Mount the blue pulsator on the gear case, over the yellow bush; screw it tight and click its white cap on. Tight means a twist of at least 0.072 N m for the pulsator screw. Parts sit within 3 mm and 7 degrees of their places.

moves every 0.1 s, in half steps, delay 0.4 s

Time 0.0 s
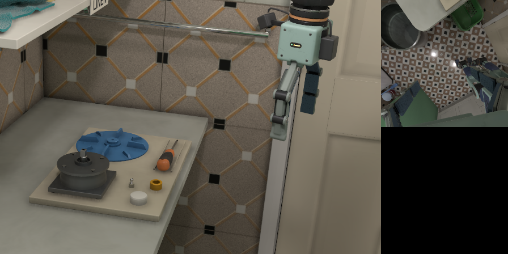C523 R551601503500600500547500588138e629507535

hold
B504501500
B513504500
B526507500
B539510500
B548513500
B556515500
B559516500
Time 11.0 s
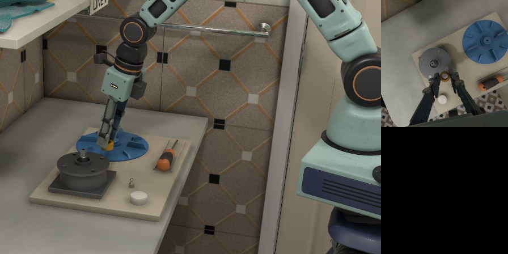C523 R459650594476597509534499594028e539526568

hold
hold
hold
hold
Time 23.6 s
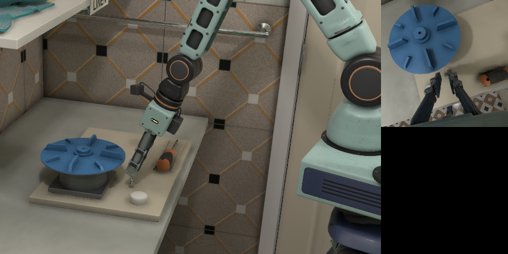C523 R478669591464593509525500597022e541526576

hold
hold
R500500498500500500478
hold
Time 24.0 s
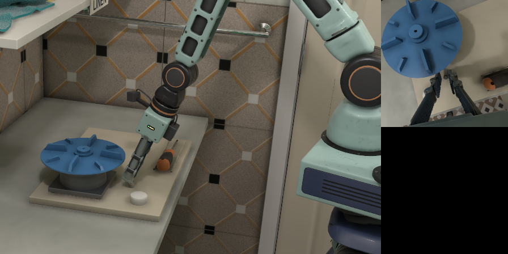C523 R476673592464593509525500597022e538529577

R500500500
hold
hold
hold
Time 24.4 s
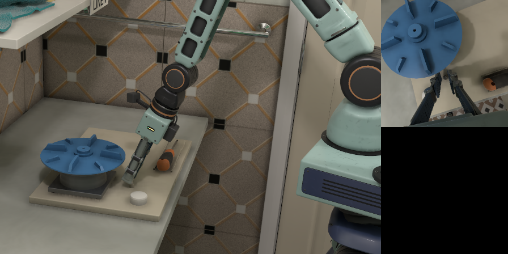C523 R476674592464593509525500597019e538529577

hold
hold
R500488500
R502472500
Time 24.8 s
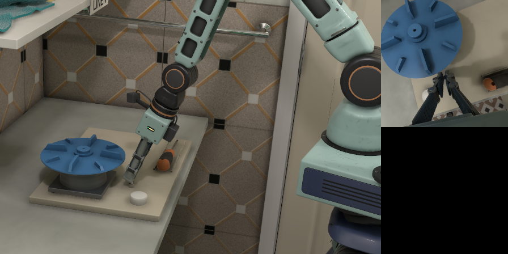C523 R476674592464593509525500597008e538529577

R510456497
R520440495
R530420492
R533406490
R520404491
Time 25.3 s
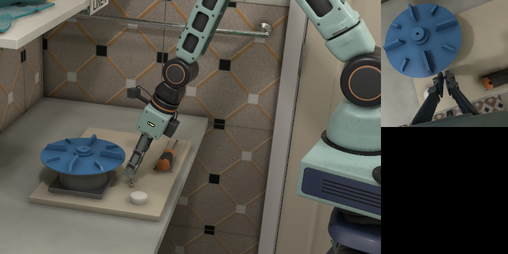C523 R476669592464593509525500597008e540527576

R494408494
R454422501
R418438505
R400456508
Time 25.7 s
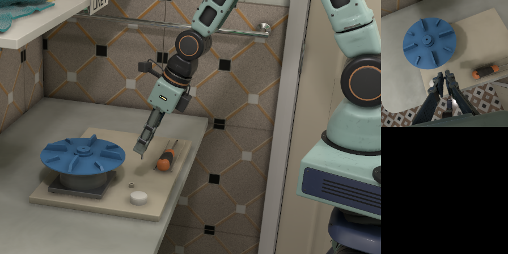C523 R483651590463593509525500597008e554516571

R396466508
R400488508
R412514507
R436552504
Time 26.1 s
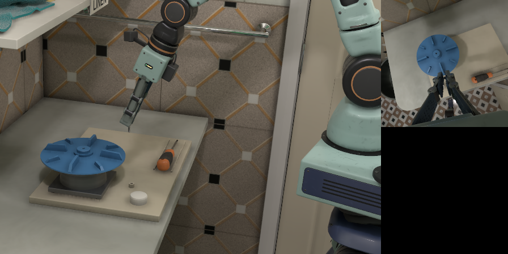C523 R471635590464593509525500597008e561512567

R462576502
R482570499
R494548500
R500522500
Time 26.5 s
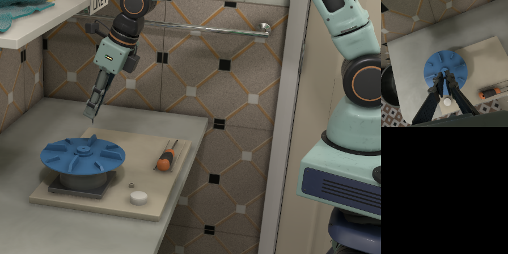C523 R451635592465593509526500597008e548519568

R502506500
hold
hold
hold
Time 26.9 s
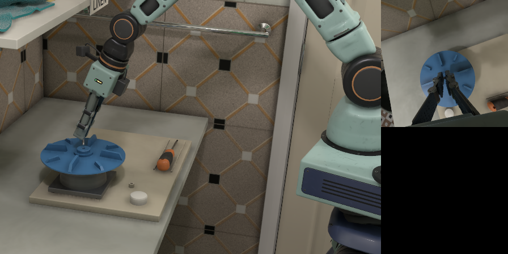C523 R447648592464593509525500597008e538527569

R502506500
R502510498502500502500
R500512498
R500510500
R500506500
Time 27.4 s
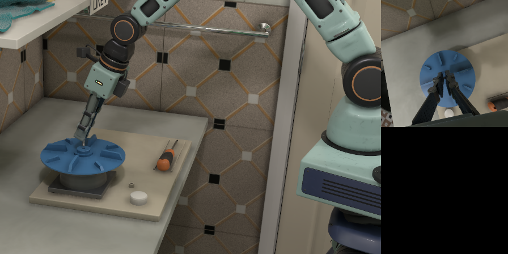C523 R447648592464593509525500597008e538527570

R500502500
hold
hold
R500506500
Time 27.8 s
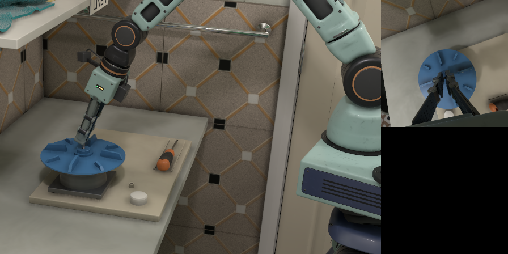C523 R447650592463592510525500597008e537528569

R500510500
R500512500
R500512500500502500500
R500508500500512500500
R500502500500524500500
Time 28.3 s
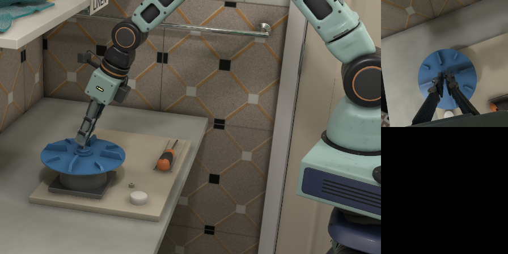C523 R447651592463592510525500597008e537528569

R500504500500542500500
R500504502500556500500
R498504502500562500500
R498504502500564500500
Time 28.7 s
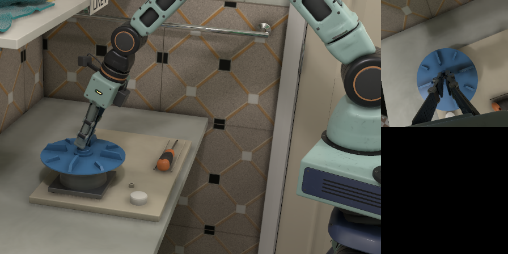C523 R447653592464592512532500595008e535529568

R498504502500566500500
R498504502500564500500
R500504502500560502500
R500504502500554502500
